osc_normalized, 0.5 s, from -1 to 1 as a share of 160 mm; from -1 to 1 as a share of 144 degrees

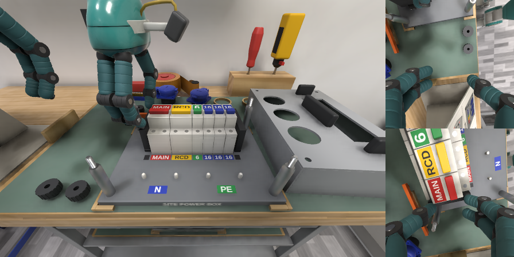R 412 86 91, 0 0 -100, -98 20 0, 40, tips 0 -29 145, 12 29 146, -12 27 146. L 354 221 139, 4 2 -100, -98 21 -4, 52, tips 0 35 145, 12 -34 147, -12 -34 147. Base. Head 0 37. Camera 195 0 215, 80 0 -60, 0 -100 0

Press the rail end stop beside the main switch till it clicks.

[-0.004, -0.002, -0.092, 0.000, 0.000, 0.000, 0.35, 0.000, -0.008, 0.006, 0.000, 0.002, 0.006, 0.000, 0.015, 0.007, 0.000, 0.000, 0.000, 0.000, 0.000, 0.000, 0.17, 0.000, 0.000, 0.000, 0.000, 0.000, 0.000, 0.000, 0.000, 0.000, 0.000, 0.000, 0.000, 0.000, 0.000]
